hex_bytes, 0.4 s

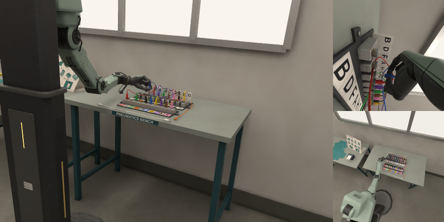R -82 452 1903, 89 38 -24, 35 -27 90, 0, tips 20 43 128, 27 66 130, 8 54 75, -13 51 67. Base. Camera 1400, 2 31 95, 100 -7 0

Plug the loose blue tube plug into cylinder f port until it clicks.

81A7F58117EF7DF811FFF800800800800800800800800800800800800800800800
